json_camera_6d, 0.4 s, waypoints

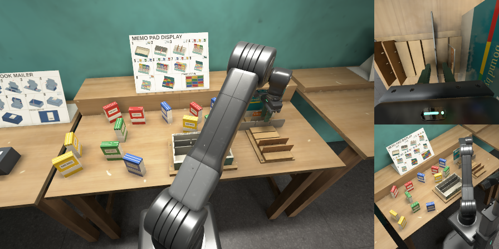R 396 -37 903, 0 72 70, -11 -69 71, 30. Base. Head -6 44. Camera 698, 0 -72 -70
{"arm": {"position": [0.396, -0.037, 0.903], "rotation": [-0.994, 0.079, -0.081, -0.113, -0.693, 0.712], "gripper": 0.030}, "base": [0.000, 0.000, 0.000], "head": [-0.110, 0.771]}

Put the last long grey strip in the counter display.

{"arm": {"position": [0.396, -0.016, 0.923], "rotation": [-0.993, 0.081, -0.086, -0.118, -0.691, 0.713], "gripper": 0.030}, "base": [0.000, 0.000, 0.000], "head": [-0.108, 0.771]}
